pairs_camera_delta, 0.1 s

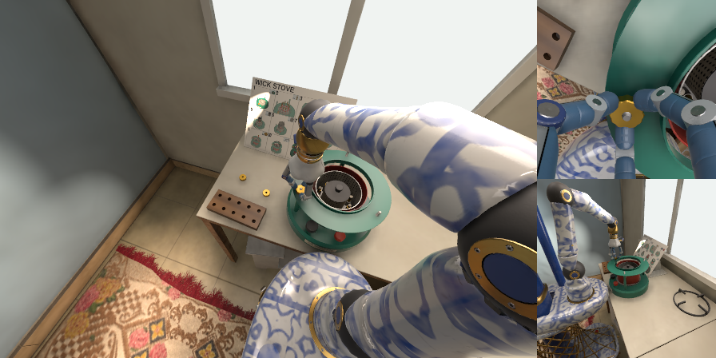R 95 26 596, 0 56 83, 94 28 -18, 21, tips 0 -16 145, 15 7 146, -20 10 147. Base. Camera 1515, -1 -56 -83

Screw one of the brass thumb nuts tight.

position x=+0 y=+0 z=-1 rotation rx=+0.1 ry=+0.3 rz=+0.5 grip=-15 thumb thumb_x=+0 thumb_y=+6 thumb_z=-3 index index_x=-11 index_y=-1 index_z=-5 middle middle_x=+11 middle_y=-9 middle_z=-6 | base forward=+0 left=+0 turn_left=+0.0
